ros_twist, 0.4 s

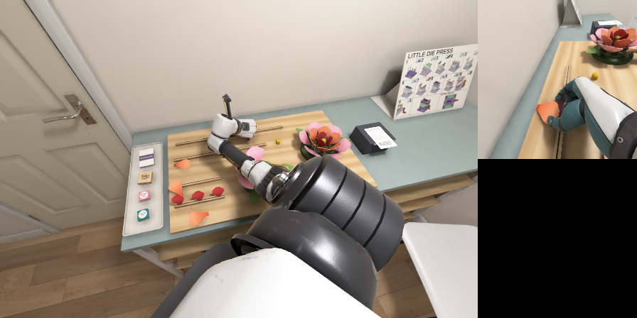R 421 -618 45, 47 -44 -77, -73 -68 -6, 24, tips 15 20 125, 15 74 125, 6 44 74, -10 40 66, -21 39 60. Base. Head -53 53. Camera 36 -65 691, 36 -48 -80, -80 -60 0

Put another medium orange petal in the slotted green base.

twist: {linear: {x: 0.000, y: 0.000, z: -0.006}, angular: {x: 0.00, y: 0.00, z: 0.00}}
gripper: {position: 0.022}
thumb: {thumb_x: 0.000, thumb_y: 0.006, thumb_z: 0.000}
index: {index_x: 0.000, index_y: -0.007, index_z: 0.000}
middle: {middle_x: 0.000, middle_y: 0.000, middle_z: 0.000}
ring: {ring_x: 0.000, ring_y: 0.000, ring_z: 0.000}
little: {little_x: 0.000, little_y: 0.000, little_z: 0.000}
cmd_vel: {linear: {x: 0.000, y: 0.000}, angular: {z: 0.000}}
head: {pan: 0.00, tilt: 0.00}
